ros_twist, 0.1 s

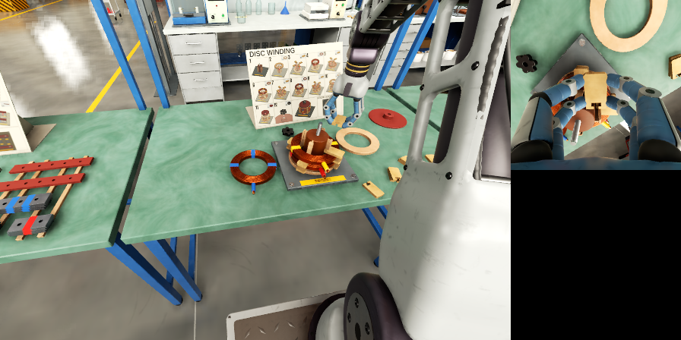R 836 -200 993, 0 -1 -100, -67 -74 0, 26, tips 19 -21 146, 18 21 146, -18 21 146, -18 -21 146. Base. Camera 294 176 1374, 68 -12 -72, -17 -99 0

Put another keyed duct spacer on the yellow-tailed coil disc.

twist: {linear: {x: 0.030, y: 0.085, z: -0.044}, angular: {x: 0.00, y: 0.00, z: -0.10}}
gripper: {position: 0.011}
thumb: {thumb_x: 0.000, thumb_y: 0.000, thumb_z: 0.000}
index: {index_x: 0.000, index_y: 0.000, index_z: 0.000}
middle: {middle_x: 0.000, middle_y: 0.000, middle_z: 0.000}
ring: {ring_x: 0.000, ring_y: 0.000, ring_z: 0.000}
cmd_vel: {linear: {x: 0.000, y: 0.000}, angular: {z: 0.00}}
